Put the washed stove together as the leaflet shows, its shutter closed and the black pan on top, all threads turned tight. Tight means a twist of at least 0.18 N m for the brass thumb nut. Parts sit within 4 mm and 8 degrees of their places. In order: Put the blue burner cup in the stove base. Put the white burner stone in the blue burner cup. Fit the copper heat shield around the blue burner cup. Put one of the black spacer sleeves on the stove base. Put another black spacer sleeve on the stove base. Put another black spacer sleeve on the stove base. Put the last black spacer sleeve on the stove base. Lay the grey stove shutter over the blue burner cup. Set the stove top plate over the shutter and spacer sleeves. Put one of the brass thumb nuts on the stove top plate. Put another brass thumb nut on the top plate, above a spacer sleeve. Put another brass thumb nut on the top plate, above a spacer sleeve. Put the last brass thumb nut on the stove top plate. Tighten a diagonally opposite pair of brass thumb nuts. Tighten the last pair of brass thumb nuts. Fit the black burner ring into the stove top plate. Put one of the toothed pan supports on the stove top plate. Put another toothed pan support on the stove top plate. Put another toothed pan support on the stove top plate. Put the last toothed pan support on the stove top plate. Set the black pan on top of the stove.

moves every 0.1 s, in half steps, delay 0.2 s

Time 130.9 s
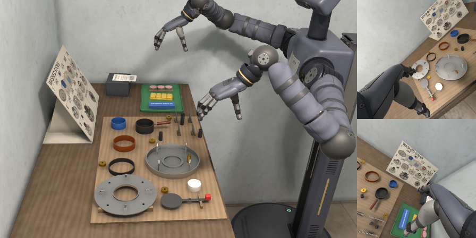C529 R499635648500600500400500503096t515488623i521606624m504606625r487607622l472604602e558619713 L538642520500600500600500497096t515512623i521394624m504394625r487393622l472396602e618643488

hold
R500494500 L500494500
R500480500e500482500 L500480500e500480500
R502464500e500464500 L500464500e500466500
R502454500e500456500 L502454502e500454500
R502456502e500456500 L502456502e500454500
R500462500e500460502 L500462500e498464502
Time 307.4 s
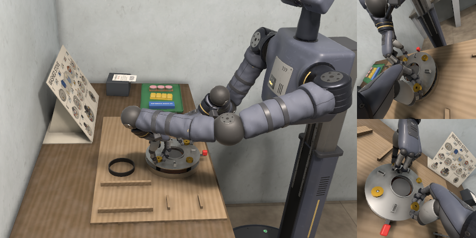C529 R518701574500600499400500509019t515529624i524562625m506564625r490542557l479541552e561695638 L493701543501600500427501432017t515469624i524439625m506435626r490457556l478458551e543643500

R500500500t501511497i499495499m499493497r500500499l500500499e483492506 Lt499497499i500501500m500504499r500500501l501501501
Rm500492497r500501498l500501499e475488511 Lt499499500m500503499r500501503l501501502
Rl500501499 Li500499500r500501503l501501503
Rt500509498 Lt499499500r500501503l500501503
Rt500508498m500494498 Lt500499500m500502499r500501503l500501503
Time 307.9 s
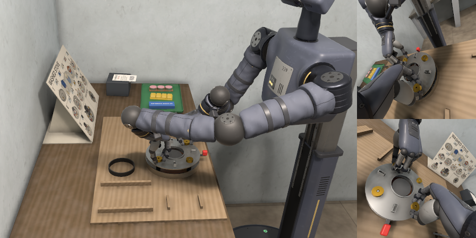C529 R518701574500600500400500508017t515530624i524562625m506564625r490543557l478542552e558694640 L493700543501600500427501432018t515471624i524440625m506435626r490458558l479459552e543643500

Ri500497499 Lr500501503l500501503
Rt500507498 Lt500500499r500500503
Rt500506499i500498500m499495498 Lr500500502l501500502
R500500500500476500500t500503499i500499500m500497499 L500500500500476502500t500499500m500501500r500500501l501500500
R500500502500432500500t500501500i499500500m501500500 L500500500500434502500t500500501m500500501r500500499l500500499
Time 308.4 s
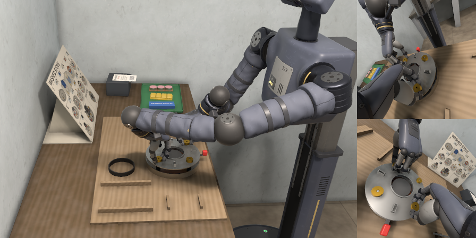C529 R518701574500600500400500508018t515530624i524561625m507564625r490543556l478542551e557693640 L493700544501600500427501432019t515471624i523439625m506435626r490459563l478461557e543643500

R500500502500400500500t500499500i500502500m500502500e476458608 L500500500500406500500t500501501i500498500m500499500r500500498e549522403
R500500502500392500500t499498500i500503500m500504500 L500500500500396500500t500503500i500497500m500498499
R500500504500394500500t499497500i500504500m500504500 L500500502500398500500t500504500i500496500m500497499
R500500502498400500500t499493500i500509500m500508500r500499502l500500501 L500500502502404500500t500508500i500491500m500493499r500500501l500500501
R498498500498404498500i500508500r500498504l501497503 L500500502502408500500i500491500r500500502l500500502e542496442
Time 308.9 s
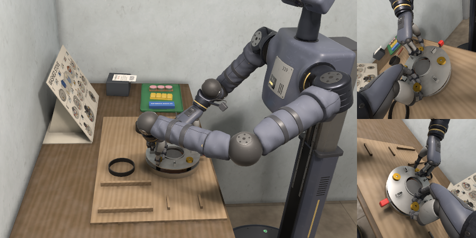C529 R518701574500600501422501438024t516527624i524565625m507567625r490543556l478542551e553686659 L493701544500600499490499400025t514473625i524435625m506432626r490459562l478461556e552647482

R498498500498408498500i500506500l500498503 L502500502502414500500t501504500i500494500m500497500e534502459
R498498502498412500500t500503500i500499500m500498500r500499508l501498507 L502498504502418500500t501495500i500502500m500502500r500500503l501500502e536536484
R498498502498412500500t500506500i500495500m500495500r500499506 L502500504500414500500t500492500i500505500m500511500e534560504
R498498500498408498500m500495500 L500500500500410500500i500505500m500506500l501500501
R500500498498404498500t500504500i500495500m500495500 L500500500500406500500t500494500i500505500m500506500
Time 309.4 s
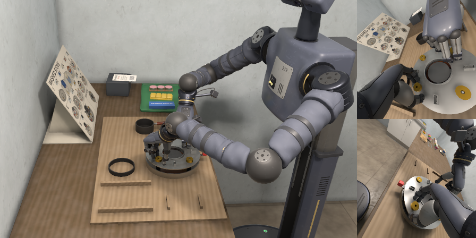C529 R518701575499600501499501400034t515523624i524572625m507572625r490540564l479539558e543671671 L493701544500600500568500426034t515477625i524429626m506428626r490459565l478461559e564651469

R498500498500398500500t500504500i500495500m500495500 L500502500500402500500i500505500m500501499
R498498500500434500500t500501500i500498500m500498500 L500500500500438500500t500497499i500501500m500503499
R500498500500520500500t500504499i499498499m500498499l500500499 L500500500498518500500t501492498i499502499m500506498r500500498l500500498
R502500502500582500500t501509497i499495498m499496498r500500497l500500498 L502500500498576500500t500499500i500501500m500501500r500501500l500500501
R504498502498594500500t501514496i499492498m499493497l501500497e548518555 L502498500498590500500t499495499i500503499m500501499l501500500e500456464
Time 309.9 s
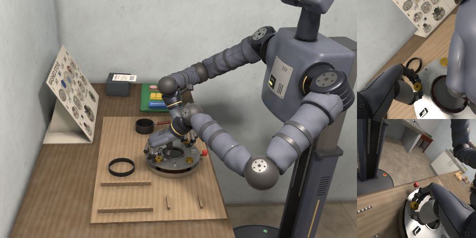C529 R517701574500600500564500423022t515529624i524566626m507565625r490540566l479539560e531666660 L493701545500600501599500484020t515469624i524434626m506433626r490459566l479461559e565662476

R502498500498590500500t502514496r500500497 L500500500500586500500t499491498i500506499m500504499r500500498l500500498e487444472
R500498498500588502500i499492498m500494498r500500497l501501497 L498500496502584500500t499490497m500505498l501500497
R500498498500586502500t503514496i499491498m500494498r500500497 L498498496502584500500t500491497i500503499r500500497
R502498498500590500500r500500497l500500498e539540492 L498498498500586500500t499494498m500503499r500500497l501499498
R502498498500594500500t503513496i498492498r500500497l500500498 L498498500500590500500t499496499i499502500l500500498
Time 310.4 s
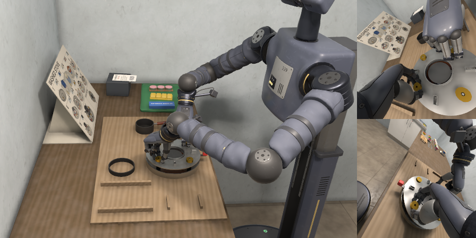C529 R518701575500600501483500401017t514532623i524564625m506563624r490540561l479539555e542670672 L493701544500600499557500418018t516468624i524436625m506434625r490460563l479461557e564651469

R500500498500598500500t503511497i498494498m500496499l500500498 L498498502502594500500t499495499i499502500r500500497l500500498
R500500498500604500500t503509497m500497499r500501498l500501498 L498498502502600500500t499493498i499503499r500499498l500500498
R500498498502608500500t502509498i499495499m500498500 L500500502500604498500t499494498i500502499m500502499r500499498l500499498e436472592
R500498498502610500500t502509498i499496499l500501499 L500500502500604500500t499495499i500501500r500499499
R500498498502582502500t501506499i500497500m500499500e531542399 L500498502500578500500t499496499m500501500
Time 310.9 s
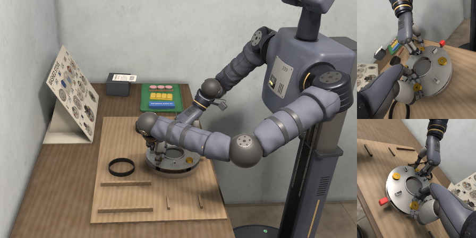C529 R518701574501600499411500455018t515530624i523564625m506562624r491540558l479540552e552684661 L493701544500600500471500404019t516469624i523437625m506434625r490459559l479460554e553649483

R500500498502498502500t501502500i500500499m500500499 L502498502498500500500t500499500i500499500m500500501r500500501l500500501
R500500500502424500500t501500500i500502500m500501500l500499501 L502500502498428500500t500500499m500499500l500501501e534516425
R500500500502396500500t500499499i500503500m500503500 L502500500498400500500t500501500i500497500m500497500
R500500500500392498500t500498499i500504500m500504500 L502500498500396498500t500503500i500496500m500496500
R500500502500396498500t500495500i500505500m500507500r500499501 L502500498502400500500t500506500i500494500m500495500
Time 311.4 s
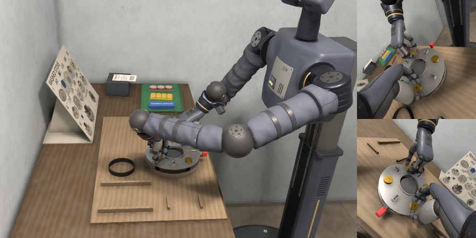C529 R518701574500600500408500462021t515528624i523565625m506562624r491541557l478540552e555690652 L493701544500600500465500406021t515471624i523436625m506434625r490459559l478460554e548646489

R500500502500400500500t500493500i500506500m500508500r500500503l500500503 L502500500500406500500t500508500i500493500m500493500r500500502l500500502e547498437
R500500500498406500500r500499504 L502500500500412500500r500500504l501500504
R500500502498410498500t500497500i500503500 L502500502502416502500m500499500e535524474
R498500502498410498500t500505501i500496501m500497501r499500506l501499505 L502502502502416500500t500493500i500504501m500510500r500501505l500500504e536560498
R498498500498406498500i500496501m500491501 L500500500500412500500t500493500i500509501m500512500e525558513
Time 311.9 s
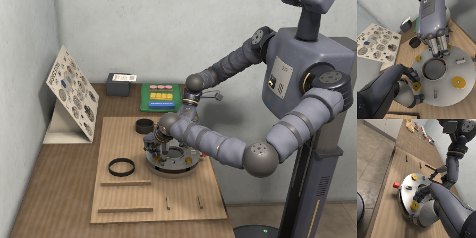C529 R518701574500600501476501403036t515521624i524572625m506572624r491540561l478540555e546674671 L493700544500600499551499414038t515479624i523428625m507425626r490459562l479461557e561647470

R498498498500404500500t500505500i500494500m500496500 L500500498498408500500i500505500m500501500
R498500498500398500500t500506500i500494500m500495500e452488439 L500500500500404500500i500503499m500501499
R500498500498414498500t500504499i500496499m500499499 L500498500500418500500t500496499i500502499m500504498r500499499l501500499
R500498500498494498500t501508498i499495498m500496499r500500498l500501498 L500500500498492500500t501490497i499506498m499508497r500500497l501500498
R500500502500570500500t501512496i499493497m500494497r500500497l501500497 L500502500498566500500t501484495i499509498m499510497l501500497
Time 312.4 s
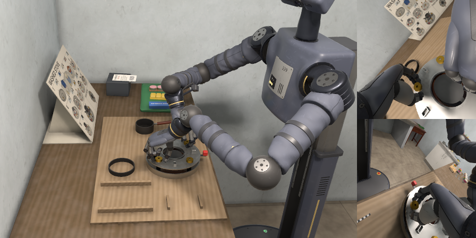C529 R517701574500600500562500421023t515528625i524566626m506566625r490540566l479539560e533667662 L493700545500600501598500482025t515473624i524434625m507432626r490460566l478461560e566660474

R502500502500594502500t501512496i499492498l501500497 L502500500500590500500r500500497e502454460
R502498502500590500500t502512497i499492498m500494498r500500497l501500497 L502498498500586500500r500500497l500500498e489442469
R500498500500588500500t502513496i499491498m500493498r500500497 L500500498500584500500r500500497l500500498
R500498500500588500500r500500497l500500498 L498500498502584500500r500500497l500500498
R502498500500588500500t502512497i499492498m500495498r500501497l500500498e538538498 L498498498502586500500t499488496r500500497l500499498
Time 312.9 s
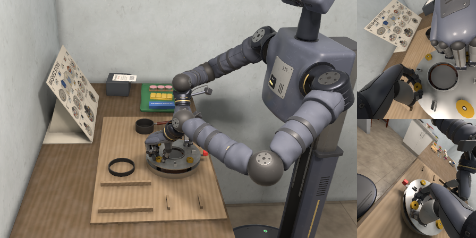C529 R518701575500600501505501400018t515531623i524565625m506564624r490540562l479539556e540669670 L493701544500600499573499431017t517468623i524437625m506435625r491460562l479460556e565653470

R502500498500592500500t502510497i498494498m500496498l500501498 L498500500500588500500
R500500498500598502500t502511497i498493498r500501497l500501498 L498500500500592498500t498489497i499505498r499499498l500499498
R500498498500602502500l500501498 L498498500500598498500l500499498
R500498498500606500500i499494499m500496499r500501498 L498500502500602500500m501506498r500499498l500499498
R498500496502610500500l500501499 L498500502500604500500i499504499r500499499e437462598
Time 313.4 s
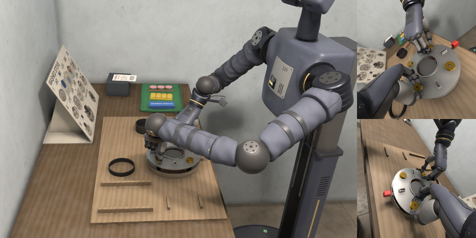C529 R518701575500600500425500433018t514530624i524564625m506563624r490541558l478540553e550680667 L493701544500600500497500400017t516469623i524438625m506436625r490460558l478459553e557650477

R498498496502604500500e529548376 L500498502500600498500m500505498r500499499
R500498496502566500500t503511497i499496498m500497499r500501499l500501499 L500498502500566498500
R500500498502526500500t504509498i499497499m500498499 L502498504t498490497i500502500r500498499l500500499
Rt504508498r500502499 L504498502498504500500i500501500m500504499
Rt504509498 Lt498491497
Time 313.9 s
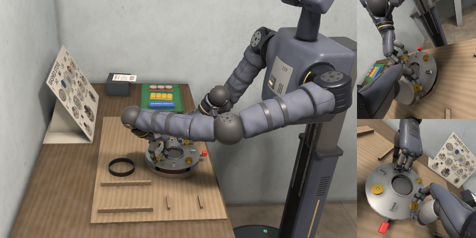C529 R518701574500600499400500509019t514529624i523563625m506563625r490542556l478542551e558693641 L492701544500600501427501431017t516470624i523439624m506436624r490458556l478458551e543642501

Rt503510498 Lm500503499
Lt498492498i500499500
Lm500502499
Li500501499
Rt503508498i500497499 Lt498491497
Lt499489497i500503499m500504499
Lt499487497m500505499
Rm500498499 Lt499486496i499503499
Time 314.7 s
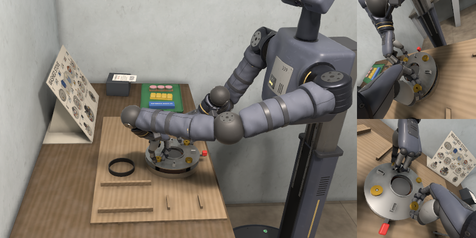C529 R518701574500600500401500510019t515529624i524564625m506563625r490543555l478542551e558693640 L493701544500600500427500432017t515470624i523440624m506437625r490457556l478458551e543642501

Lt499487497i499503500
R500500498500492500500t503507498i500498499 L502500504500496500500t499491498i500502500m500504499
R500500498500456500500t501503500i500499500m500499500 L502500504500460500500t500497499i500501500m500501499
R500500500502414498500t500499500i500501500m500501500 L502502502498418500500t500501500i500499500m500499500
R500500500502392498500t500498500i500502500m500502500 L500502500498398500500t501501500i500497500m500498500e553526397
R500500500500388500500t499497500i500503500m500504500 L500500498500394500500t501503500i500496500m500497500
R500500500498394500500t499496500i500504500m500505500 L500500498502398500500t500504500i500495500m500497500
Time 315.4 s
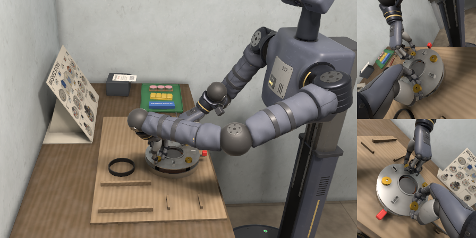C529 R518701574500600501405500468021t515528624i524565625m506564625r490543555l478542551e556690650 L493701544500600499460499408019t514472624i523440624m506435625r490457556l478458551e547645492

R500500500498400498500t500494500i500507500m500507500r500499502l500499501 L500500500502404500500t500507500i500490501m500493500r500501502l500501501e547500433
R500500500500406498500t500495500m500506501r500498506l501498505 L500500500500410500500i500490501r500502506l501502505
R498500502500410500500r500498504l501498504 L500500500500416502500i500494501m500496500r500501504l500501504e533512469
R498500502498412500500t500506500i500496500m500496500r500498508l501498507e464466500 L502500502502418502500t500494500i500504500m500506500r500502508l501501507e535552492
R498500500498408498500m500495500 L502500502502414500500i500505500m500506500e536584520
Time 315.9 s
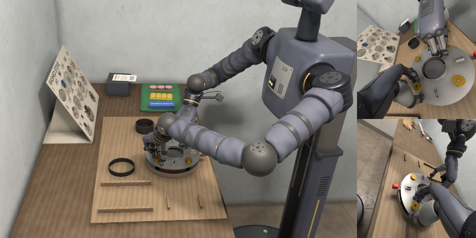C529 R518701574500600501471501404036t515521624i524572625m506572625r490542559l478540554e546675670 L493701544500600499548499412037t515479624i523428625m506426626r490459560l478460554e560647471

R500498498498402498500i500496500m500495500 L500500500500406500500i500505500m500506500e526586539
R498498500500398498500t500505500i500496500m500495500 L498500498498400500500t500496500i500505500m500501499
R498500500500400498500t500503500i500496500 L498502498498400500500t500499500i500501500m500503499
R498498498498466500500t500501500i499500500m500499500 L500500498500466500500t500495499i500502499m500505498r500499499l500500499
R500500500500554500500t501505498i499499499m500498498r500500499l500501499 L502500500500552500500t501490497i499505498m500506498r500500497l500500497
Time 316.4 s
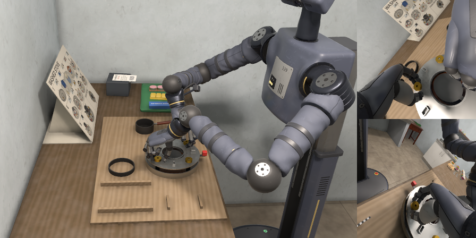C529 R517701574500600500559500419022t515529624i524566625m506566626r490540566l479539559e534667663 L493700545500600500598500481024t515471624i524433626m506431625r490460566l479461559e567665476

R504500502502594500500t501511496i499495498m500495497r500500497l500500498 L502500498498592500500t501486495i499507498m500508497
R504498502500598500500t501514495i499493498m500493497l501500497e551518552 L502500500500596500500t501488496m500506498r500500497l501500497
R502498500498596502500t502513496i499493498r500500497l501501497 L500498500500594500500t501488497i499509498m500507498r500500497
R500498498500594502500i499492498r500500497l501501497 L500498500500592500500r500500497l501499498e469444491
R500498498500592500500m499496499 L500498500502590498500r500500497l500500498
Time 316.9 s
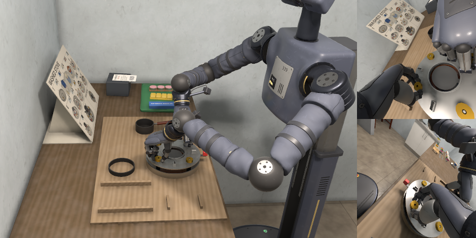C529 R518701575500600501508501400017t514532623i524566625m506563623r491540563l479539557e539669669 L493701544500600499575500434018t516467623i523434625m506435624r491460562l479461556e567661473

R502498498498596500500t503513496r500500497l500500498 L500498498502592498500t501487496r500500497l500500498
R502498498500600500500t503514496l500500498 L500498500502596500500
R500498496502604500500r499500497l500500498 L500498502502602500500t501488496i499507498m500505498r499499498l500499498
R498498496502606502500 L500498502500604500500
R498498496500598502500m500498500r500501498l500501499 L502498502500594500500i500506498e443464586
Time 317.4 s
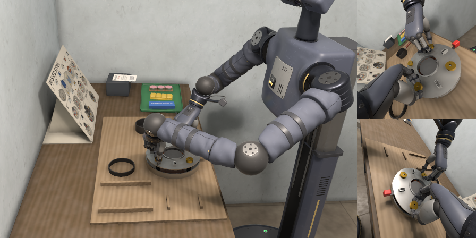C529 R518701575501600500425501434016t514532623i524565625m506561623r491540559l479540553e550680667 L492701544500600500495500400018t515468624i523435625m506436624r491460558l479460553e557652479

R500498496500584500500t504514496l500501499 L502498502500582500500i500505499m500503499r500499499l500499499
R500498496502564500500t504510497i499496499m500499500e534538407 L502498502500564500500t500490497i500503499m500502499
R500498498502498500500t502503500i500499500m500499500r500499500 L502498504500498500500t500496499i499501500m500501500
R500500498502426500500t500499500i500501500m500501499l500499501 L504500502498430502500t499500500i499499500m500499500r500501501l500501501
R498500498502394500500t500499500i500502500m500502500 L504500500498398500500t500501500i500497500m500497500e558532393
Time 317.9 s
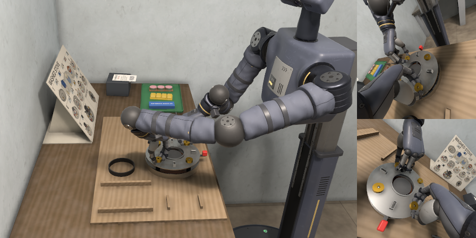C529 R518701574500600499400500501017t512531624i523564624m506561624r491541557l479541551e558693643 L492701544500600500431501427019t516471624i524436625m506437624r490459557l478459551e544644501

R500500500502390500500t499498499i500504500m500504500 L504500498500392500500t502502500i500496500m500496500
R500500502500394500500t499497499i500504500m500505500 L502500500500396500500t502503500i500495500m500495500
R500500502500398498500t501493500i500506501m500508501r500499502l501499502e463444562 L502500500500402502500t500506500i500494501m500494501r500500502l500500502
R500500502500404498500m500507501r500501505l501499505 L502500500502408502500t500506500m500495501r500499505l501502503e548514449
R500500500498406498500t502496501m501505501r500500505 L502500500502410500500m500496501l501501505e545542477
